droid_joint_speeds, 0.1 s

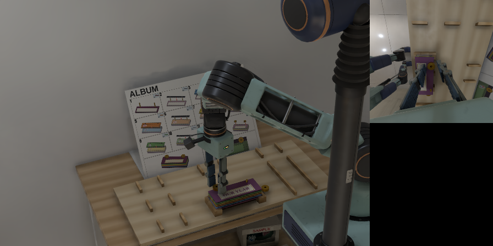R joints -75 56 -60 115 65 52 51, 415 207 91, 0 0 -100, 96 29 0, 36. Torso joints 411. Base. Camera -927 765 1214, 80 -28 -53, -36 -93 -5

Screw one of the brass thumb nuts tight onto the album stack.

[0.17, -0.22, 0.27, -0.01, -0.30, -0.24, -1.89, 0.74, -0.002, 0.000, 0.000, 0.00]
